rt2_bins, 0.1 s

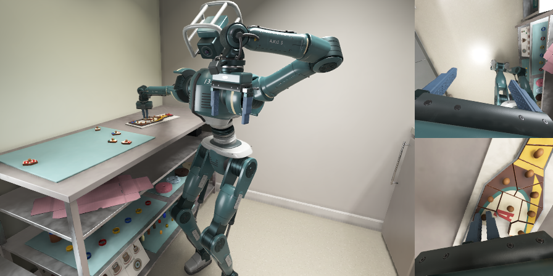R 7 -783 896, -13 -16 -98, -77 63 0, 11. L 318 375 1180, 0 0 -100, 0 -100 0, 110. Base. Camera 801 833 1335, -62 -71 -32, -76 65 3

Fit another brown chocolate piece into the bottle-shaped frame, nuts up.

0 128 128 129 128 128 128 205 128 128 128 128 128 128 0 128 128 128
